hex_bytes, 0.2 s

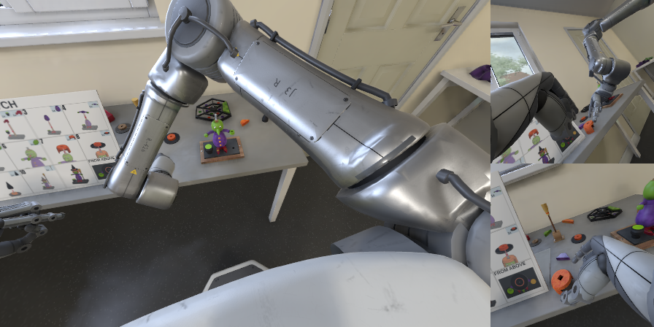R -333 502 347, -74 64 18, 28 5 96, 45, tips 12 9 134, 17 93 135, 7 47 80, -11 43 71. L -440 408 150, 45 62 64, -30 78 -55, 0, tips 23 -48 87, 19 -52 134, 7 -47 80, -11 -44 71. Base. Camera 551, 0 80 60, 100 0 0

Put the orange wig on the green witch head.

7FD80785E80080080090D800800800800800800800800800800800800800800800800800800FFF800800800800800800800800800800800800800800800
